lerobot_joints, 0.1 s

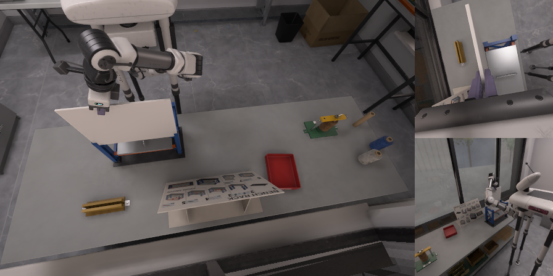R joints -49 116 50 87 46 108 28, 634 -86 479, -2 -38 -92, -100 4 0, 6. Torso joints 689. Base. Camera 1021 140 981, -42 14 -90, 20 98 5
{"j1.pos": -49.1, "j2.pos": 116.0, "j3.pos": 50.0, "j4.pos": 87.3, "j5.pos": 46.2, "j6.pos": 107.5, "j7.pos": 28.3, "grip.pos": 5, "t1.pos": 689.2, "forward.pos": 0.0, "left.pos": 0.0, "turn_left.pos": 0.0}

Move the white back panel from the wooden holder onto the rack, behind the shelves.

{"j1.pos": -50.8, "j2.pos": 112.3, "j3.pos": 51.4, "j4.pos": 93.8, "j5.pos": 48.1, "j6.pos": 104.3, "j7.pos": 27.6, "grip.pos": 0, "t1.pos": 689.2, "forward.pos": 0.1, "left.pos": 0.1, "turn_left.pos": 0.0}
